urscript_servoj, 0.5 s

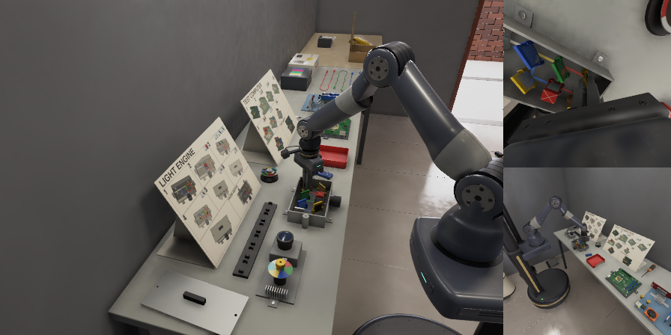R joints 42 58 75 -1 48 -75, 446 -346 39, -1 -1 -100, 56 -83 0, 4. Torso joints 536. Base. Camera 508 721 771, 11 -84 -53, -99 -11 -2
servoj([0.7255, 1.0060, 1.3076, -0.0184, 0.8317, -1.3089])
rq_move(246)
set_torso([0.536])
set_base([0.000, 0.000, 0.0000])

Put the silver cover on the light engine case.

servoj([0.7262, 1.0070, 1.3066, -0.0185, 0.8324, -1.3096])
rq_move(211)
